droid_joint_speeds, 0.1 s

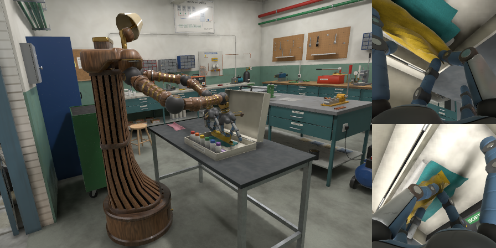R joints 61 70 -93 97 65 -75 -154, 749 -342 90, 25 9 -96, -94 -21 -26, 0, tips 0 1 176, 116 0 177, 0 21 175, -116 0 177. L joints 3 81 -102 83 67 -81 95, 686 -149 89, 24 10 -97, -96 -14 -25, 0, tips 0 26 180, 127 0 172, 0 7 175, -116 0 177. Torso joints 362. Base. Camera 203 -1811 590, 14 96 -26, 99 -16 -5

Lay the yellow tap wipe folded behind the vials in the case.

[0.11, -0.07, -0.09, 0.09, -0.09, 0.04, 0.01, 1.00, 0.000, 0.000, 0.000, 0.000, 0.000, 0.000, 0.000, 0.000, 0.000, 0.000, 0.000, 0.000, -0.03, -0.08, -0.04, 0.05, -0.08, 0.01, 0.11, 1.00, 0.000, 0.000, 0.000, 0.000, 0.000, 0.000, 0.000, 0.000, 0.000, 0.000, 0.000, 0.000, 0.000, 0.000, 0.000, 0.00]
